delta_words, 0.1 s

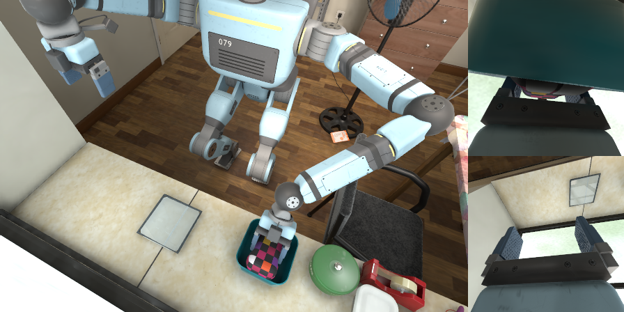R -329 355 479, 0 100 0, 91 0 -42, 94. L 114 701 200, -28 76 -58, 90 0 -43, 69. Camera 771, 2 80 61, 100 -3 0

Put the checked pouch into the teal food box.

R left 1 down 1 tipaway 0 L down 23 away 1 tipaway 5 tipright 2 close 4
